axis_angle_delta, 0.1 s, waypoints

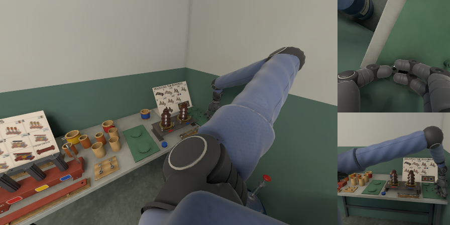R 32 -1074 6, -3 -4 -100, 98 -19 -2, 3, tips 0 -15 158, 15 11 160, -15 10 160. Base. Head -68 32. Camera 83 -94 640, 32 -78 -53, -93 -38 0

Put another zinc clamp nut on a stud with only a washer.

position: 1.5 2.5 3.3; rotation: 0.33 -0.73 0.60 0.7; gripper: 0.0; thumb: 0.0 0.3 -0.1; index: 0.0 -0.2 -0.1; middle: 0.0 -0.3 -0.1
base: 0.0 0.0 0.0
head: 0.2 0.0
